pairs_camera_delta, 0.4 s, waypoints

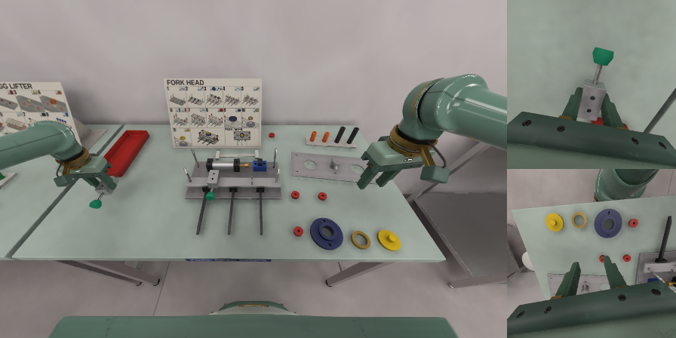R 299 34 427, 0 66 75, -99 11 -10, 43. L -511 59 584, -1 67 75, -100 4 -5, 33. Base. Head 0 49. Camera 553, 0 -66 -75

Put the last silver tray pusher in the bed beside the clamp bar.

R: position x=+0 y=+0 z=+0 | L: position x=+70 y=-16 z=-37 rotation rx=+0.1 ry=+0.3 rz=+0.5 grip=-33 | base forward=+0 left=+0 turn_left=+0.0
